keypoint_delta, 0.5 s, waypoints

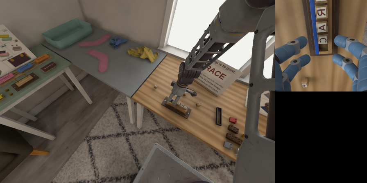R 236 611 367, 0 100 0, -60 0 -80, 44, tips 18 -30 146, 18 30 146, -18 28 146, -18 -28 146. Base. Camera 691, 0 82 57, 100 0 0

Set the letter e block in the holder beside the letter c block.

R605498505525500474474499528t500500500i500500500m500501500r500498501 B500500500
